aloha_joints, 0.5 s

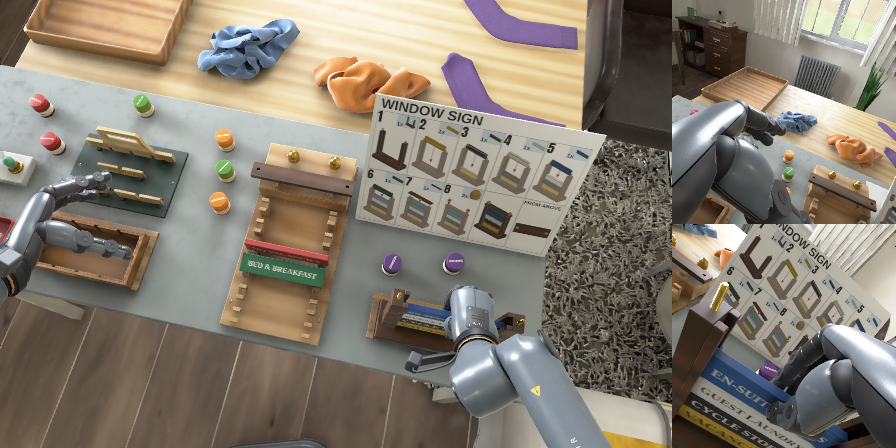R joints 77 127 -96 126 -113 35 -128, 439 -423 1002, 9 -1 -100, 94 -32 9, 9, tips 17 32 124, 24 56 125, 6 58 124, -14 43 57. L joints 47 57 -14 113 -119 75 -96, 576 81 1222, 24 -70 -67, -94 -35 3, 96, tips 17 13 122, 29 -106 123, 6 -107 125, -18 -107 121. Torso joints 682. Base. Camera 293 -209 1858, 36 -3 -93, -8 -100 0
[0.819, 0.993, -0.236, 1.971, -2.071, 1.312, -1.668, 1.00, 0.017, 0.013, 0.122, 0.029, -0.106, 0.123, 0.006, -0.107, 0.125, -0.018, -0.107, 0.121, 1.342, 2.218, -1.670, 2.198, -1.979, 0.609, -2.232, 0.09, 0.017, 0.032, 0.124, 0.024, 0.056, 0.125, 0.006, 0.058, 0.124, -0.014, 0.043, 0.057, 0.682, 0.000, 0.000, 0.000]

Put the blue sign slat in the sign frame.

[0.818, 0.994, -0.235, 1.971, -2.071, 1.312, -1.668, 1.00, 0.017, 0.013, 0.122, 0.029, -0.106, 0.124, 0.006, -0.107, 0.125, -0.018, -0.107, 0.121, 1.353, 2.259, -1.622, 2.204, -1.880, 0.645, -2.319, 0.35, 0.017, 0.017, 0.124, 0.026, 0.073, 0.125, 0.006, 0.073, 0.125, -0.013, 0.041, 0.063, 0.682, 0.000, 0.000, 0.000]
